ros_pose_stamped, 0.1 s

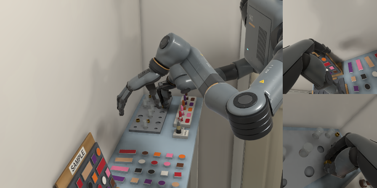R 387 -442 16, 0 0 -100, 40 -92 -1, 8, tips 17 35 123, 25 60 124, 6 60 124, -13 40 63. L 514 75 273, 0 0 -100, -100 0 0, 96, tips 17 13 122, 29 -106 123, 6 -107 125, -18 -107 121. Base. Camera 552 1168 821, -4 -91 -42, -100 6 -4
right_pose: {position: {x: 0.3870, y: -0.4416, z: 0.0164}, orientation: {x: -0.979, y: -0.206, z: 0.001, w: 0.003}}
right_gripper: {position: 0.0082}
right_thumb: {thumb_x: 0.0166, thumb_y: 0.0349, thumb_z: 0.1232}
right_index: {index_x: 0.0247, index_y: 0.0597, index_z: 0.1242}
right_middle: {middle_x: 0.0056, middle_y: 0.0595, middle_z: 0.1242}
right_ring: {ring_x: -0.0132, ring_y: 0.0403, ring_z: 0.0628}
left_pose: {position: {x: 0.5140, y: 0.0755, z: 0.2734}, orientation: {x: 0.707, y: -0.707, z: 0.000, w: 0.000}}
left_gripper: {position: 0.0960}
left_thumb: {thumb_x: 0.0169, thumb_y: 0.0126, thumb_z: 0.1220}
left_index: {index_x: 0.0291, index_y: -0.1060, index_z: 0.1235}
left_middle: {middle_x: 0.0056, middle_y: -0.1069, middle_z: 0.1246}
left_ring: {ring_x: -0.0180, ring_y: -0.1070, ring_z: 0.1210}
base: {forward: 0.0000, left: 0.0000, turn_left: 0.000}

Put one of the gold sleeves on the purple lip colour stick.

right_pose: {position: {x: 0.3869, y: -0.4419, z: 0.0170}, orientation: {x: -0.979, y: -0.206, z: 0.001, w: 0.002}}
right_gripper: {position: 0.0000}
right_thumb: {thumb_x: 0.0176, thumb_y: 0.0457, thumb_z: 0.1198}
right_index: {index_x: 0.0237, index_y: 0.0531, index_z: 0.1223}
right_middle: {middle_x: 0.0056, middle_y: 0.0539, middle_z: 0.1223}
right_ring: {ring_x: -0.0132, ring_y: 0.0403, ring_z: 0.0607}
left_pose: {position: {x: 0.5140, y: 0.0754, z: 0.2735}, orientation: {x: 0.707, y: -0.707, z: 0.000, w: 0.000}}
